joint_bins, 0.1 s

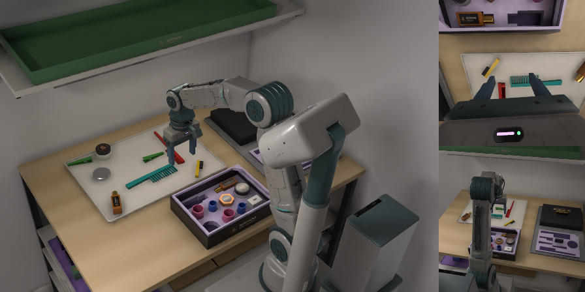R joints 2 20 8 101 -3 61 4, 539 38 104, -1 0 -100, -6 100 0, 74. Torso joints 355. Base. Camera -473 721 1145, 60 -49 -63, -61 -79 4

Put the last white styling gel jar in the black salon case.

123 138 129 113 125 128 132 164 128 128 128 128
